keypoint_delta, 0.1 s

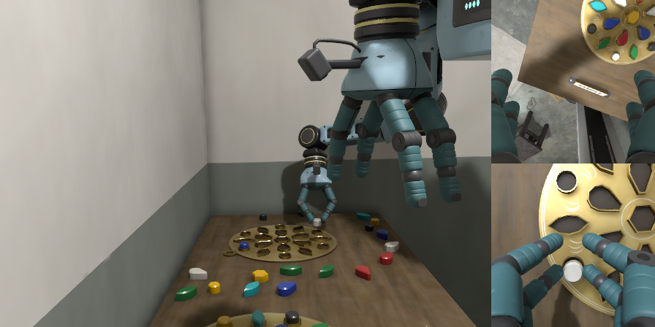R 178 322 1091, -4 91 -42, -99 0 10, 17, tips 19 -17 131, 19 16 131, -19 17 131, -19 -18 131. L 137 85 421, 0 100 0, -33 0 94, 112, tips 19 66 131, 19 -66 131, -19 -66 131, -19 66 131. Base. Camera 374, -1 15 99, 100 4 0

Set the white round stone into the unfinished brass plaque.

R500506500505500499496500500t500500500i500500500m500494498r500506498 L500500500 B500500500
